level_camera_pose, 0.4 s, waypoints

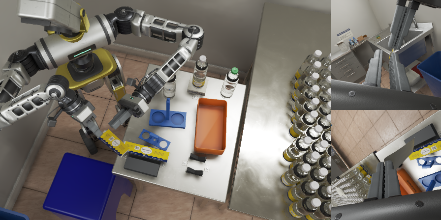R -227 1002 388, 47 79 -40, -59 62 51, 1. L -174 1002 419, -65 0 -76, -61 61 52, 13. Base. Camera 1393, 0 90 43, 100 0 0
R443750347547579460441562551001 L456750355435500424439561552013 B500500500

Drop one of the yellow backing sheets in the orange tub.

R443750347547579460440562551000 L456750355435500424439560552013
